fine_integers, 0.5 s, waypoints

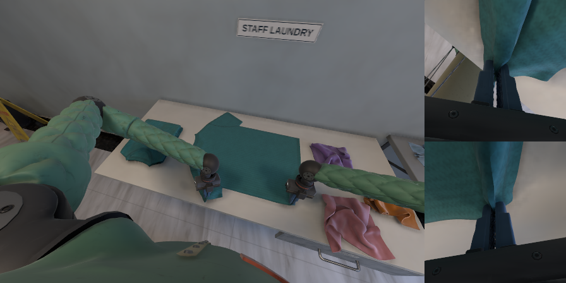R 498 -277 830, -26 0 -97, 0 -100 0, 4. L 408 132 840, -26 0 -97, 51 -85 -14, 6. Base. Head 16 49. Camera 137 20 1587, 62 18 -76, 28 -96 0
49794,-27703,82990,-31128,58,4068,351,40813,13199,84000,-29300,-8312,3805,590,0,0,0,2846,8581

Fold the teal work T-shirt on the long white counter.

44170,-27704,82893,-31124,62,4104,161,34891,13073,83411,-29303,-8303,3853,740,8,35,-1,2846,8580
